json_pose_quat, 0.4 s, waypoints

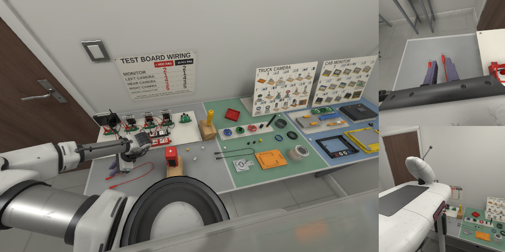R 510 289 65, -16 76 -63, 98 20 0, 22. Base. Head -11 52. Camera 243 -15 658, 60 -12 -79, -20 -98 0
{"arm": {"position": [0.510, 0.289, 0.065], "rotation": [0.334, -0.573, -0.698, -0.271], "gripper": 0.022}, "base": [0.000, 0.000, 0.000], "head": [-0.199, 0.912]}

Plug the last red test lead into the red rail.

{"arm": {"position": [0.502, 0.326, 0.019], "rotation": [0.338, -0.573, -0.694, -0.275]}, "head": [-0.198, 0.911]}
